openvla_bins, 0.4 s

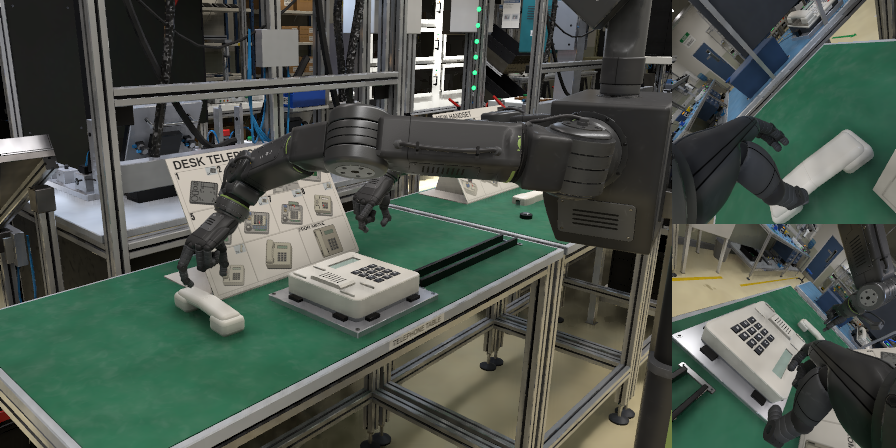R 82 13 1334, -1 96 29, -65 21 -73, 32, tips 13 9 91, 13 70 92, 5 36 62, -8 34 55, -18 33 50. L -236 93 1135, -1 96 29, 75 -19 64, 58, tips 13 -4 104, 20 -74 105, 6 -74 105, -8 -34 56, -18 -33 50. Base. Camera 506, 0 -96 -29

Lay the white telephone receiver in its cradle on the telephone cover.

128 128 128 128 128 128 101 128 128 128 128 128 128 128 128 128 128 128 128 128 128 128 128 151 136 128 128 128 167 128 127 128 128 129 128 128 129 128 128 128 128 128 128 128 128 128 128
